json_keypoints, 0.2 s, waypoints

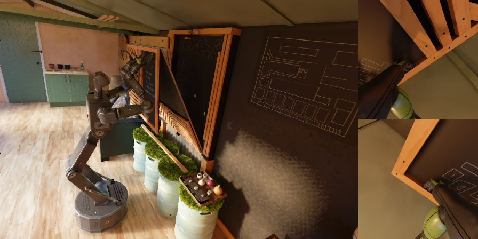R 337 -118 1704, -7 -4 100, 100 1 7, 96, tips 15 -36 106, 21 130 107, 4 131 108, -13 131 104, -30 124 85. L 337 106 1705, -7 3 100, -100 3 -7, 96, tips 15 36 106, 21 -130 107, 4 -131 108, -13 -131 104, -31 -125 83. Base. Camera -160 -1579 1761, 49 79 -37, 87 -49 11
{"right": {"points": [346.2, -113.0, 1584.2, 279.6, -118.8, 1699.5, 395.3, -117.9, 1708.0], "thumb": [14.9, -36.2, 106.4], "index": [21.1, 129.5, 106.9], "middle": [3.9, 130.7, 108.5], "ring": [-12.7, 130.6, 104.0], "little": [-30.3, 123.9, 84.9]}, "left": {"points": [345.8, 102.8, 1584.9, 279.6, 107.8, 1700.5, 395.3, 104.9, 1708.6], "thumb": [15.0, 36.4, 105.8], "index": [21.4, -129.7, 107.0], "middle": [4.0, -131.4, 108.1], "ring": [-12.6, -130.7, 104.4], "little": [-30.8, -125.5, 82.7]}, "base": [0.0, 0.0, 0.000]}

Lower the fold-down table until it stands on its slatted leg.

{"right": {"points": [369.3, -114.8, 1591.4, 295.8, -122.1, 1702.4, 410.8, -123.0, 1717.8], "thumb": [15.4, -36.2, 106.3], "index": [21.0, 129.4, 107.0], "middle": [5.2, 132.2, 109.2], "ring": [-12.6, 130.7, 104.0], "little": [-30.6, 124.3, 84.5]}, "left": {"points": [365.4, 104.7, 1594.4, 291.2, 111.4, 1704.8, 406.0, 110.3, 1721.2], "thumb": [15.1, 36.3, 106.4], "middle": [7.3, -125.0, 113.1], "ring": [-12.5, -130.7, 104.5], "little": [-30.6, -124.8, 83.3]}, "base": [-8.8, 0.0, 0.000]}
